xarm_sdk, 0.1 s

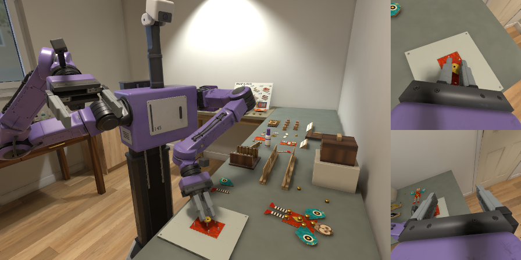R 430 -371 383, 87 11 -48, 13 -99 -1, 94. L 504 -129 45, 72 -19 -67, -25 -97 0, 21. Base. Camera 897 -481 472, -74 60 -29, 64 77 -4
right.set_servo_cartesian([430.4, -371.1, 383.0, -179.2, -61.1, 6.6])
right.set_gripper_position(850)
left.set_servo_cartesian([504.1, -129.3, 45.1, 179.6, -48.0, -14.0])
left.set_gripper_position(190)
base.move(0.0, 0.0, 0.0)

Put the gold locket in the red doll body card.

right.set_servo_cartesian([430.4, -370.9, 383.1, -179.2, -61.1, 6.6])
left.set_servo_cartesian([504.0, -129.9, 42.3, 179.5, -48.0, -14.0])
left.set_gripper_position(146)
base.move(-0.1, 0.0, 0.0)
